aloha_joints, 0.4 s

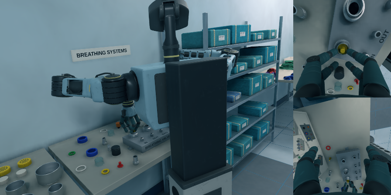R joints 102 61 -89 112 -80 98 45, 434 -242 236, 0 0 -100, -99 -13 0, 112, tips 19 -66 131, 19 66 131, -19 66 131, -19 -66 131. L joints 94 44 -107 130 -98 77 -61, 337 114 89, 0 0 -100, -84 -54 0, 20, tips 18 18 131, 19 -18 131, -19 -17 131, -19 16 131. Torso joints 727. Base. Camera -654 401 525, 90 -36 -25, -39 -92 -9
[1.639, 0.774, -1.872, 2.270, -1.702, 1.342, -1.067, 0.18, 0.018, 0.018, 0.131, 0.019, -0.018, 0.131, -0.019, -0.017, 0.131, -0.019, 0.016, 0.131, 1.782, 1.063, -1.555, 1.960, -1.401, 1.715, 0.782, 1.00, 0.019, -0.066, 0.131, 0.019, 0.066, 0.131, -0.019, 0.066, 0.131, -0.019, -0.066, 0.131, 0.727, 0.000, 0.000, 0.000]

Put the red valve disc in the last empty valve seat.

[1.745, 1.050, -1.824, 2.301, -1.577, 1.432, -1.244, 0.21, 0.018, 0.020, 0.131, 0.019, -0.020, 0.131, -0.019, -0.021, 0.131, -0.019, 0.020, 0.131, 1.781, 1.064, -1.555, 1.961, -1.401, 1.714, 0.782, 1.00, 0.019, -0.066, 0.131, 0.019, 0.066, 0.131, -0.019, 0.066, 0.131, -0.019, -0.066, 0.131, 0.727, 0.000, 0.000, 0.000]
